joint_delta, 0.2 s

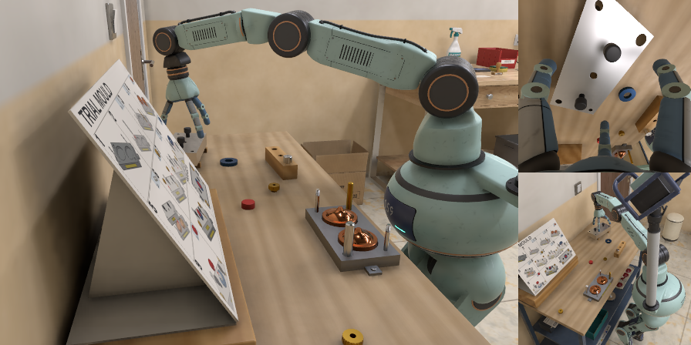R joints 32 61 32 1 88 158, 537 -366 95, -15 3 -99, -97 19 15, 142, tips 0 -82 147, 71 41 147, -71 41 147. Torso joints 270. Base. Camera 562 871 428, -17 -92 -36, -98 18 0

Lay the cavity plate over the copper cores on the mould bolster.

R500501518501482508500i500500500m500500500 B500500500
